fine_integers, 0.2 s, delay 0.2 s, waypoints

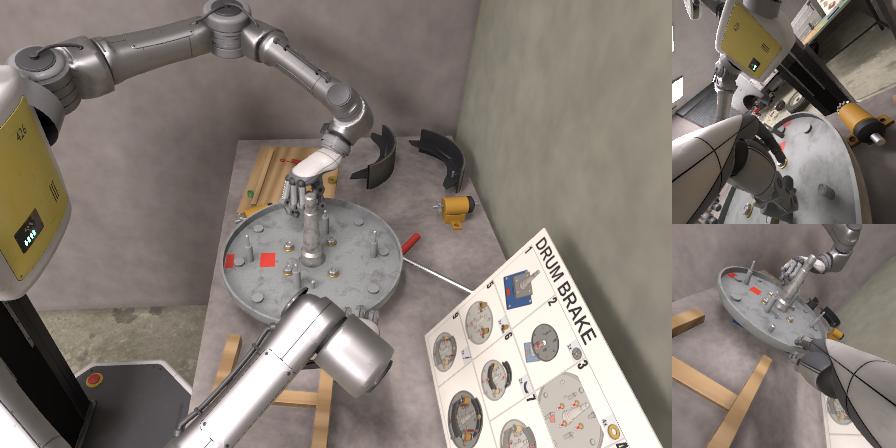R 636 -199 78, 0 1 -100, 17 99 1, 39, tips 31 105 101, 29 155 105, 5 166 110, -19 156 105. L 566 168 114, -6 -30 -95, 82 52 -21, 11, tips 17 -31 122, 18 -70 124, 7 -47 80, -11 -43 71. Base. Camera 588 -667 804, 4 76 -65, 100 -5 0
63592,-19870,7847,-2647,-31289,-207,3901,3051,10490,10077,2916,15459,10490,498,16563,10986,-1941,15608,10542,56555,16756,11431,14190,26609,-4472,1068,1656,-3144,12191,1820,-6965,12379,699,-4699,7960,-1064,-4343,7133,0,0,0

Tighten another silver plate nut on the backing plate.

63577,-19969,7731,-2803,-31304,-1,3765,3074,10498,10094,2916,15498,10473,452,16203,11381,-1914,15564,10615,56531,16747,11448,14195,26584,-4452,1002,1648,-3199,12201,1819,-6927,12278,694,-4743,7917,-1065,-4329,7074,-1,-8,-4
